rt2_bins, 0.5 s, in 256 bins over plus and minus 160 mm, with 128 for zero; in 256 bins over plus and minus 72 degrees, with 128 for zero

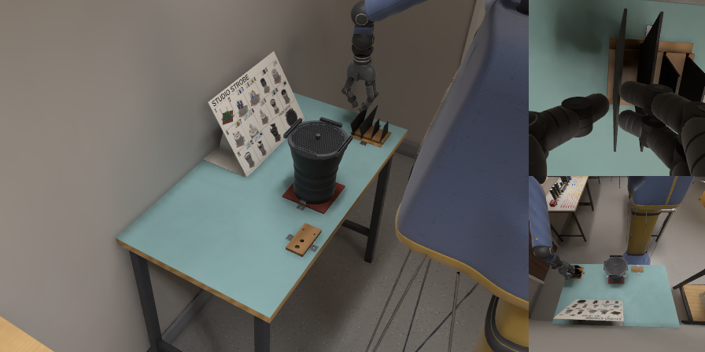R 600 -745 883, -7 0 -100, -100 0 7, 8, tips 0 -19 175, 15 12 177, -15 12 177. Base. Camera -36 996 2070, 40 -65 -65, -85 -52 0

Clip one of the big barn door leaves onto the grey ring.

0 127 127 123 128 128 128 237 128 128 128 128 129 128 128 129 128 128 128 128
